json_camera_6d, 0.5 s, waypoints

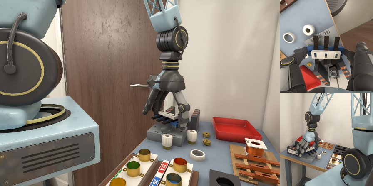R 104 91 579, -2 98 19, -56 -17 81, 110, tips 0 -69 176, 30 103 173, 0 64 178, -30 95 176. Camera 264, 0 -99 -17
{"arm": {"position": [0.104, 0.091, 0.579], "rotation": [-0.830, 0.094, -0.550, -0.558, -0.171, 0.812], "gripper": 0.110, "thumb": [0.000, -0.069, 0.176], "index": [0.030, 0.103, 0.173], "middle": [0.000, 0.064, 0.178], "ring": [-0.030, 0.095, 0.176]}}

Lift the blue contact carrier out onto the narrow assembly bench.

{"arm": {"position": [0.105, 0.102, 0.580], "rotation": [-0.825, 0.083, -0.559, -0.564, -0.183, 0.805], "gripper": 0.095, "thumb": [0.000, -0.054, 0.177], "index": [0.030, 0.108, 0.170], "middle": [0.000, 0.040, 0.178], "ring": [-0.030, 0.095, 0.176]}}
